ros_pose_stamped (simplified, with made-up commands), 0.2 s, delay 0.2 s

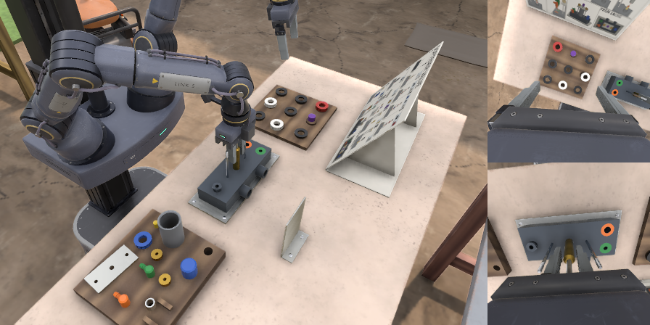R 510 -5 101, 0 0 -100, -1 100 0, 28. L 481 309 255, 22 6 -97, 26 -96 0, 110. Base. Camera 890 -570 806, -36 57 -73, 84 54 1
right_pose: {position: {x: 0.5099, y: -0.0047, z: 0.1013}, orientation: {x: 0.004, y: -1.000, z: 0.001, w: 0.000}}
right_gripper: {position: 0.0277}
left_pose: {position: {x: 0.4809, y: 0.3093, z: 0.2551}, orientation: {x: -0.985, y: -0.132, z: -0.111, w: 0.014}}
left_gripper: {position: 0.1100}
base: {forward: 0.0000, left: 0.0000, turn_left: 0.000}

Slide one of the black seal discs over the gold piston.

right_pose: {position: {x: 0.5098, y: -0.0037, z: 0.1285}, orientation: {x: 0.004, y: -1.000, z: 0.001, w: 0.000}}
left_pose: {position: {x: 0.4940, y: 0.3012, z: 0.2332}, orientation: {x: -0.985, y: -0.114, z: -0.130, w: 0.014}}
base: {forward: -0.0003, left: 0.0002, turn_left: 0.000}
